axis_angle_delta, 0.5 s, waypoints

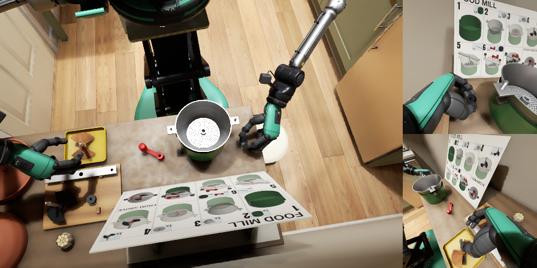R 447 -332 128, -47 43 -77, 83 50 -23, 40, tips 15 19 125, 24 74 125, 6 75 125, -10 40 62, -21 39 56. L 498 143 32, 3 -70 -72, -100 -4 -1, 17, tips 15 -32 124, 23 -63 125, 6 -64 124, -10 -43 56, -22 -42 51. Base. Camera 736 -51 800, -35 9 -93, 24 97 0

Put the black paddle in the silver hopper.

right position: 9.4 -8.9 0.3; rotation: 0.31 -0.28 -0.91 30.8; gripper: 4.4; thumb: 0.0 -0.2 0.0; index: 0.0 0.2 0.0; middle: 0.0 0.1 0.0; ring: 0.0 0.0 0.4; little: 0.0 0.0 0.3
left position: 0.0 -0.1 0.0; gripper: 0.2; thumb: 0.0 -1.7 -0.6; index: -0.1 0.5 -0.1; middle: 0.0 1.1 -0.4; ring: 0.0 0.0 0.0; little: 0.0 0.0 0.0
base: 0.0 0.0 0.0
